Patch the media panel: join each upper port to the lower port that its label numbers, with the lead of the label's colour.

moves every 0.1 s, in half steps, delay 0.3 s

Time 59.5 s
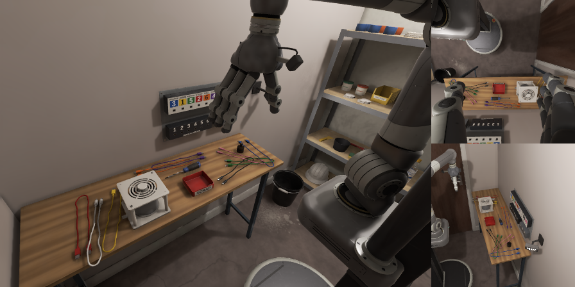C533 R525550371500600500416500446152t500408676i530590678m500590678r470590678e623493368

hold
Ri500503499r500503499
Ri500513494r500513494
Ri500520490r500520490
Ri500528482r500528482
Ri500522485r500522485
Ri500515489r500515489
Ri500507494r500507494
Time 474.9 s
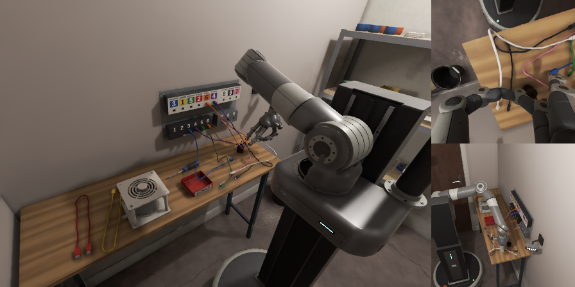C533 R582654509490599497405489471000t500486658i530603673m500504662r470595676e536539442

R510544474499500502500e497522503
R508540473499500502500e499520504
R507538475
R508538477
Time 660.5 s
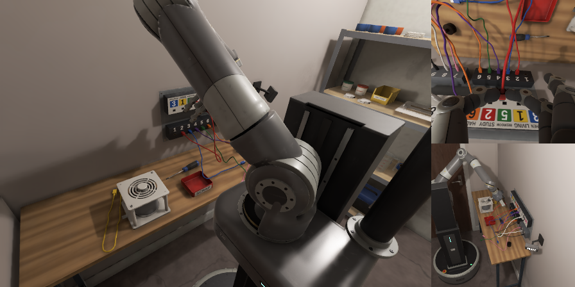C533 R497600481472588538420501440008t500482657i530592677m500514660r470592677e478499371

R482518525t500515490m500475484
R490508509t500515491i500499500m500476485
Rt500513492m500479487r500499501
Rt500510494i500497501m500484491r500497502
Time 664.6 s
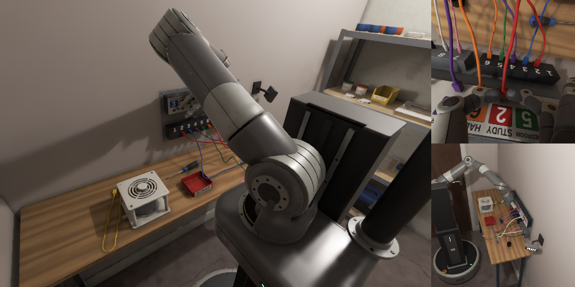C533 R490605504476589539425509434009t500483656i530624658m500515660r470625656e478514387

hold
R493504506498498499500t500504498i500502498m500492496
R497504501t500501500i500501500m500499500e496506500
Rt500498500m500501500
Rt500497500m500502500
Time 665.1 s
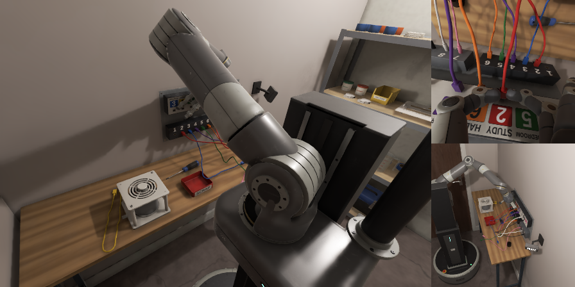C533 R490605504476589539425509434009t500483656i530624658m500515660r470626656e478514387

R499504497499500502500t500497500i500499501m500502500
R502504494497500503500i500497503
R505504487497500503500i500497503
R509504482497500503500t500498501i500500501
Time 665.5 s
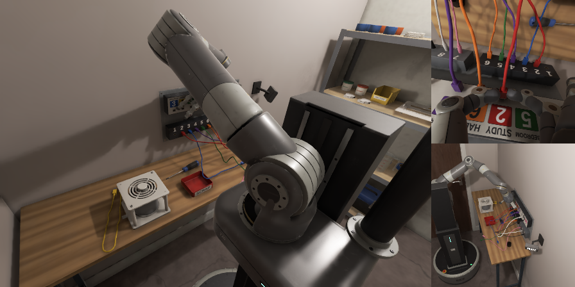C533 R489605504476589538426509433012t500482655i530623658m500517661r470626656e478515387

R508504484497500503500i500502499
R509502488497500503500t500499500i500502498
R505502493t500500501i500502498m500501500r500500499
Rm500501499r500499500
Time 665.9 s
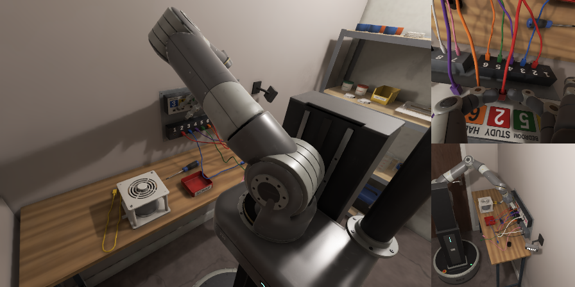C533 R490606501474589537426506433015t500480656i530622660m500518661r470626656e478513387

hold
Rt500500501r500504497
Rt500504501m500495500r500504497
hold
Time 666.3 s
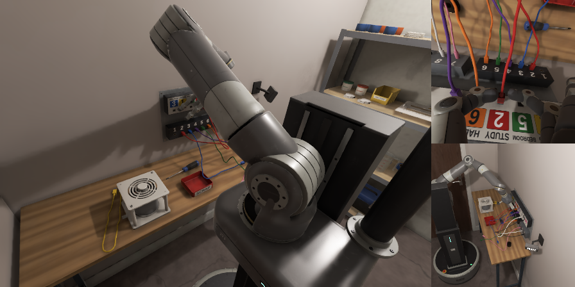C533 R491606500473589536426504433017t500479656i530624658m500519661r470623659e479512387

Rt500504501m500495500
Rt500504500m500496500
Rt500501499m500497498r500501499
Rt500506496i500495504m500489494r500499501
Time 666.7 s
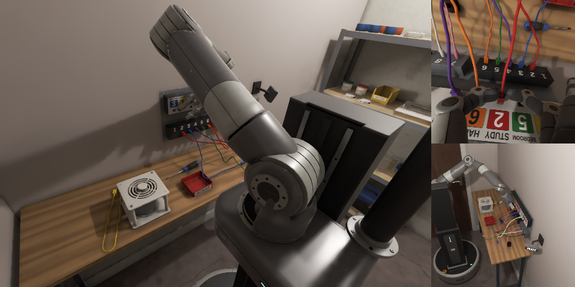C533 R491606500473589536426504433012t500481658i530624657m500516660r470624657e479512387

Rt500511494i500493506m500482489r500495504
Rt500511494i500492506m500483490r500491507
Rt500508496i500492506m500488494r500491507
Rt500506497i500492506m500492496r500492506
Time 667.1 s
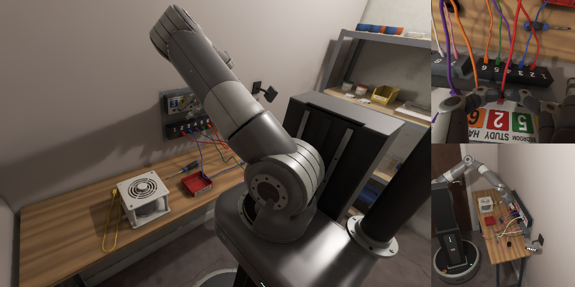C533 R491606500473589536426504433003t500484657i530623658m500511658r470622659e479512387

Rt500505498i500492505m500494498r500492505
Rt500504499i500492505m500496499r500492505
Rt500503499i500492505m500497500
Ri500513490r500513490
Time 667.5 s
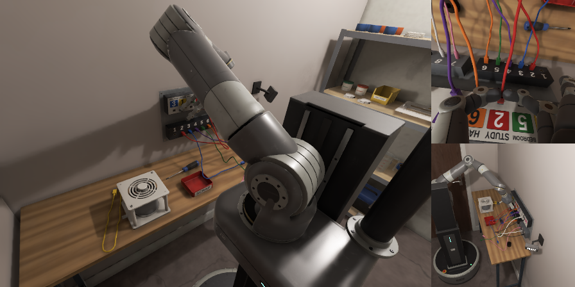C533 R491606500473589536426504433001t500485658i530614666m500509658r470613667e479512387

Ri500518487r500517487
Rr500517487
Ri500510492r500510491
hold
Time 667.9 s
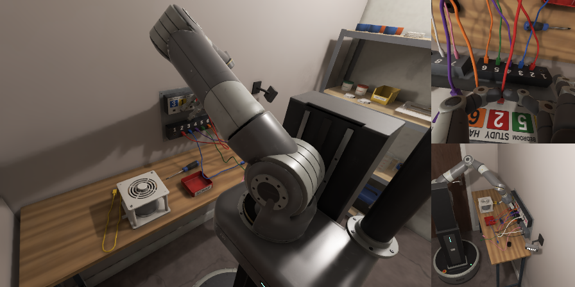C533 R491606499473589536426504433001t500485658i530607670m500509659r470608670e479512387

hold
hold
hold
hold
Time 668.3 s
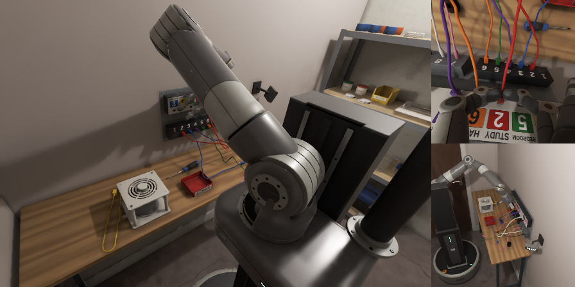C533 R491606499473589536426504433001t500485658i530625656m500509659r470625656e479512387

hold
R496500505503500499500
R492500510504500495500
R490502511505500493500
R486502514504500495500r500500501
R483502517
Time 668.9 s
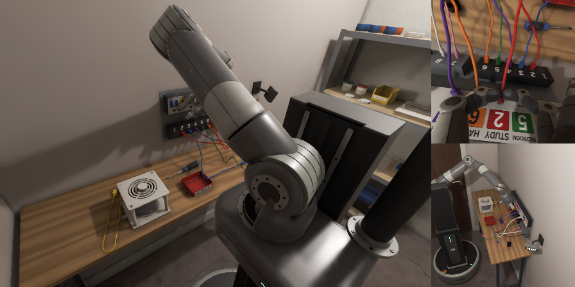C533 R491606500474589537426506433001t500485658i530626656m500509660r470625655e479512386

R480502520503500499500r500500501
R477504521
R472504524
R472502524502498501500
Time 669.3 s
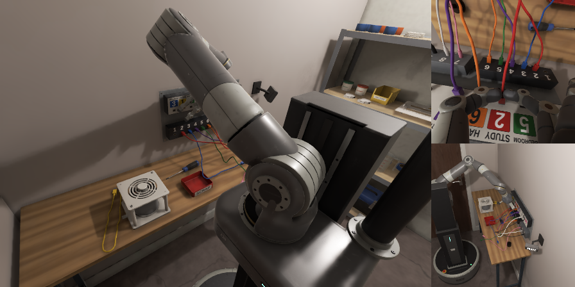C533 R492607501477589538425509434001t500486657i530626656m500510660r470626655e477514386

hold
R477498515
R482496508
R485496507
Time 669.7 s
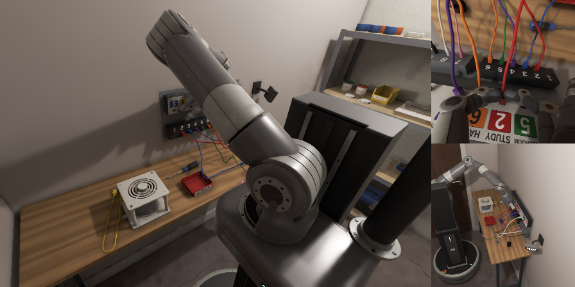C533 R492607501478589539425510435001t500486656i530626656m500511659r470625657e476515386

hold
hold
hold
hold
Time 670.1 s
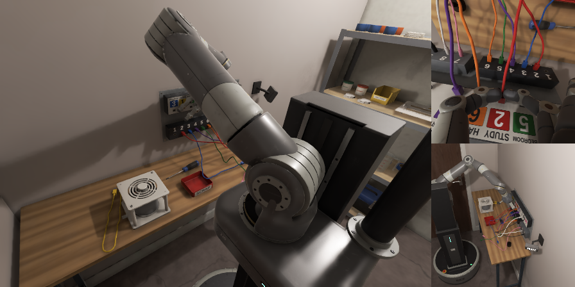C533 R491606501477589539425510434001t500486657i530626656m500510660r470625657e476514385

R492500504502502501500
R493500502502504501500
R496502499500506500500
R499502497501506498500
